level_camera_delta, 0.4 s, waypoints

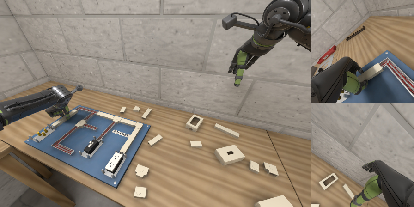R 294 181 414, 0 100 1, 34 -1 94, 96, tips 15 -12 123, 21 106 124, 4 106 125, -13 107 122, -28 104 102. L -511 462 496, -6 100 4, 93 7 -37, 9, tips 15 -31 123, 15 -65 125, 7 -45 62, -10 -43 56, -22 -42 51. Base. Camera 493, 0 60 80, 100 0 0

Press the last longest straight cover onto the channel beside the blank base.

R498500502500500500500 L498498500499500500505t500505500i500495500m500501501r500500500l500500500 B500500500
